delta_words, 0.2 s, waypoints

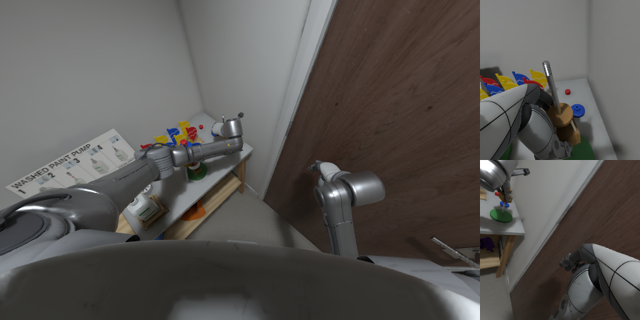R 291 579 263, 0 100 0, 8 0 100, 104, tips 9 -10 133, 25 112 135, 7 113 135, -11 113 131. L -91 696 626, 16 92 37, 91 1 -41, 41, tips 14 -21 134, 26 -78 136, 6 -78 135, -11 -46 60. Base. Head 5 57. Camera 1599, 0 84 54, 100 0 0

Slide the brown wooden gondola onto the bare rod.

R right 0 L down 50 tipaway 0 close 14t501479495i499511498m499510497r500500501 B500500500
